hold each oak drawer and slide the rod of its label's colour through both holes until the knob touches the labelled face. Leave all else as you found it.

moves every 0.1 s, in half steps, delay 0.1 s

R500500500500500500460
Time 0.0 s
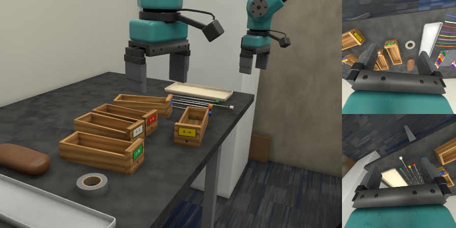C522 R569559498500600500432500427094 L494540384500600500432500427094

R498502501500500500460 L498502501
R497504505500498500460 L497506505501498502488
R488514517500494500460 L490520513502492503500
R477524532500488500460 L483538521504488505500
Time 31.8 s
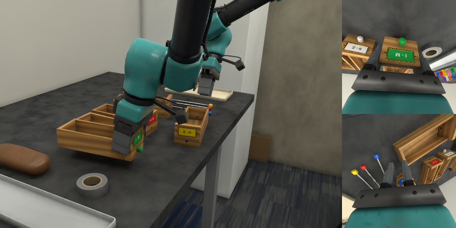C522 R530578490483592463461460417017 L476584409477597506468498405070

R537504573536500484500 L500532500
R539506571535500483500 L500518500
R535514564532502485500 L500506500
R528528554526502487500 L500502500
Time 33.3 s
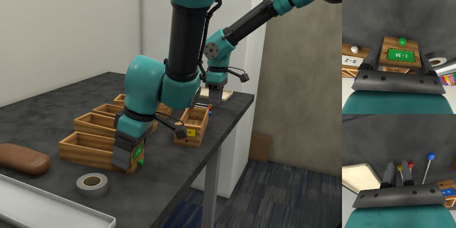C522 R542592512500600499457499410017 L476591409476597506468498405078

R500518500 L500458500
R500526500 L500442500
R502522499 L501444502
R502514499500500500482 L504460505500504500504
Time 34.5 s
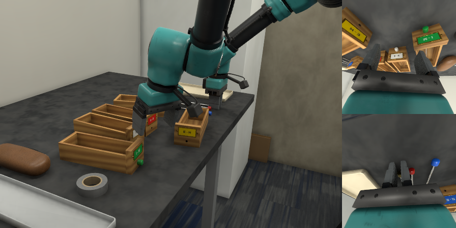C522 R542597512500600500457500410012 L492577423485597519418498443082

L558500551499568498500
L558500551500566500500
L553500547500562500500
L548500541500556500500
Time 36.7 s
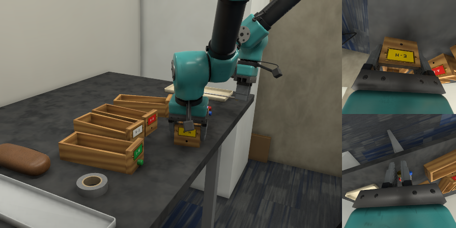C522 R561583493488597481453478415012 L513591442506597523403500524071

R560482437468508521500 L500500500500500500490
R560490437468508521500 L500498500500500500490
R559494435468508521500 L500494500
R553496432468508521500 L500478500
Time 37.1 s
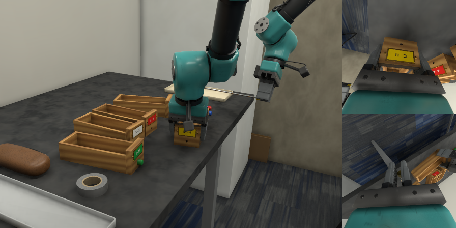C522 R576578477471586458453449428012 L514591442506597523403500524070

R548494426468508521500 L500460500
R530494419469508522500 L500436500
R513494413469508522500 L500420500
R490494423470508524500 L498428501502498499500
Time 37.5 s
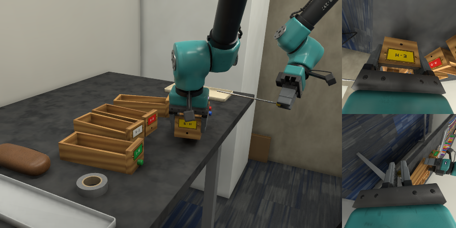C522 R585577460455569443459427445012 L514582441506597522403500524070

R472494433470508524500 L495446504500496497500
R461494444470508524500 L489470506499488496500
R453494448472508525500 L485488510499478496500
R451494452476508524500 L480498511499472493500
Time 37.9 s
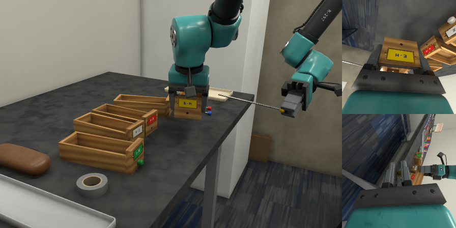C522 R581575445442547433469412465012 L513570442506597523402502519070

R453496453479508519500 L477500513501468492500
R454498452487504513500 L476500514501468492500
R453498451493502508500 L474500516501466492500
R454498452 L474498513504466492500
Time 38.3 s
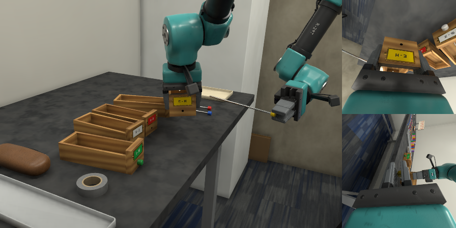C522 R572575436434530431479405478012 L509570444506597523400507499070

R455500454 L476498514504468492500
R455500454 L476500514504468492500
R454500452 L474502516504466492500
R456500451 L473500514504466492500
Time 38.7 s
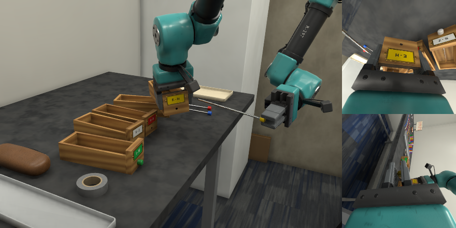C522 R561574424433527431481404480012 L502570448506596527405514471070

R457500452 L476498514504466492500
R456500451 L474498516505466493500
R458498454 L474500516506466495500
R463500460 L476500514506468495500
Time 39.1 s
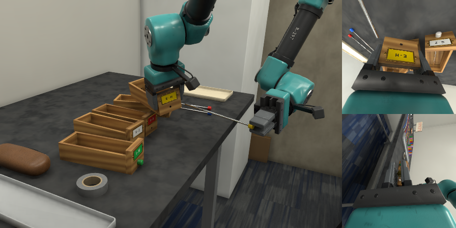C522 R552574415433528431481404480012 L497570451505595530416520450070

R468500467 L477498513506470495500
R473500483 L480498511505476496500
R478498502 L488498507503486498500
R478500515 L494500502502492499500
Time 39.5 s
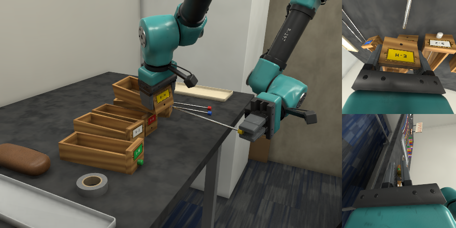C522 R543574407433528431481404480012 L492570454501594535432526431070

R477500519 L497500500
R481500518
R489500512
hold
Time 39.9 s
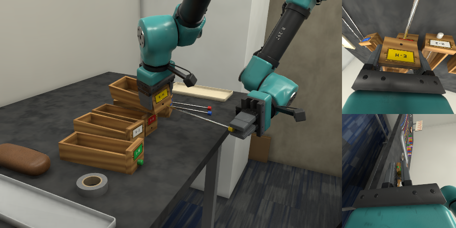C522 R539574410433527431481404480012 L491570455500594535435527429070

hold
hold
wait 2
R495500504
R493500508
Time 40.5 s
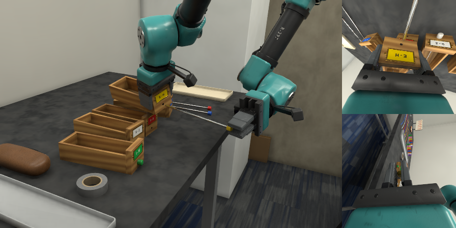C522 R538574411433527431481404480012 L491570455500594535435527429070

R493500511
R492500509
R491500507
R491500507
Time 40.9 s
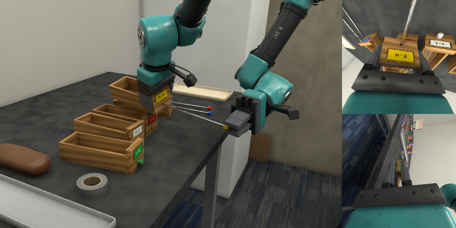C522 R536575413433527431481404480012 L491570455500594535435527429070

hold
hold
hold
R489500512
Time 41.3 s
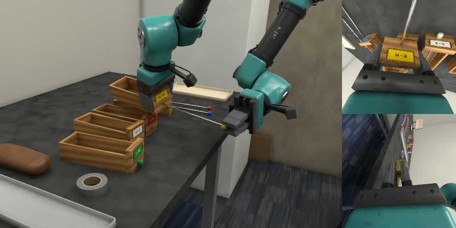C522 R535575414433527431481404480012 L491570455500594535435527429070

R475498523
R461498534499500498500
R450498543
R441498552
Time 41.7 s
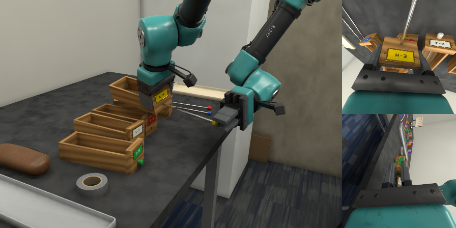C522 R529574420433527431481404481012 L491570455500594535435527429070

R437498555500502500500
R437498555
R441500552
R451500547
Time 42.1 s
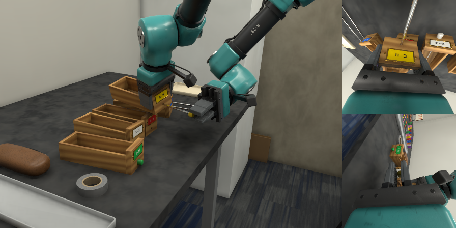C522 R516574432433527431481404481012 L491570455500594535435527429070

R457500539
R467498529
R478500520
R487500513
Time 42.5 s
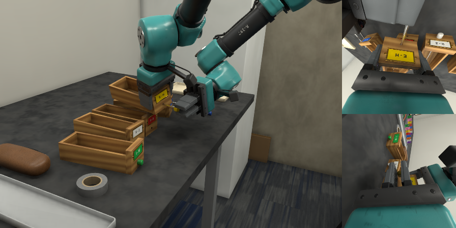C522 R507574439433527431481404481012 L491570455500594535435527429070

R494500505
hold
hold
R500500500
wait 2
R493500508
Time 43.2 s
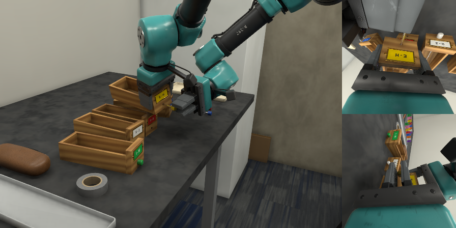C522 R506574441433527431481404481012 L491570455500594535435527429070

R487500513
R486500514
R487500513
R490500510
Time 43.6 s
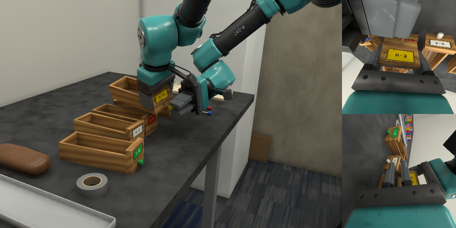C522 R504574443433527431481404481012 L491570455500594535435527429070

R491500507
R494500505
hold
hold
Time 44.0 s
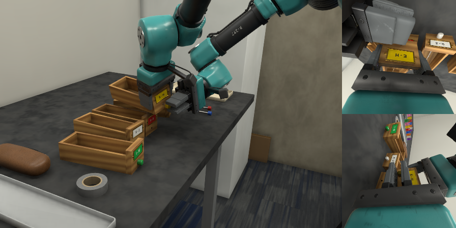C522 R502574445433527431481404481012 L491570455500594535435527429070

R493500508
R487500513
R487500513
R489500509
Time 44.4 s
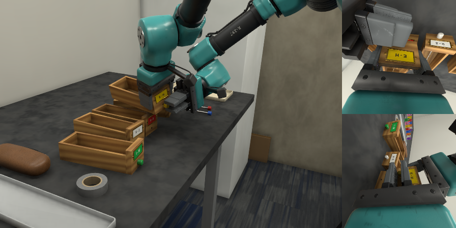C522 R500574446433527431481404481012 L491570455500594535435527429070

hold
R497500502500500500510
R497500502500500500508
hold
